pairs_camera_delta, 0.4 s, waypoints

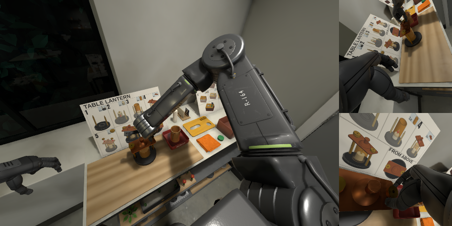R -91 117 567, 1 77 63, -3 -63 77, 17, tips 14 19 104, 13 59 105, 6 38 52, -8 36 47, -18 35 43. L -392 206 353, 1 77 64, -49 56 -67, 60, tips 13 -3 105, 20 -76 105, 5 -76 105, -9 -34 55, -18 -33 50. Base. Camera 591, 0 -77 -64

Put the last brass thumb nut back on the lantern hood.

R: position x=+1 y=+0 z=+0 rotation rx=+0.1 ry=-43.1 rz=-34.8 grip=-1 thumb thumb_x=+0 thumb_y=+0 thumb_z=+0 index index_x=+0 index_y=+2 index_z=+0 middle middle_x=+0 middle_y=-1 middle_z=+6 ring ring_x=+0 ring_y=-1 ring_z=+2 little little_x=+0 little_y=-1 little_z=+4 | L: position x=+1 y=+0 z=+1 rotation rx=-0.1 ry=-0.1 rz=+0.1 grip=+1 thumb thumb_x=+0 thumb_y=+0 thumb_z=+0 index index_x=+0 index_y=+0 index_z=+0 middle middle_x=+0 middle_y=+0 middle_z=-1 ring ring_x=+0 ring_y=+0 ring_z=-1 little little_x=+0 little_y=+0 little_z=+0 | base forward=+0 left=+0 turn_left=+0.0
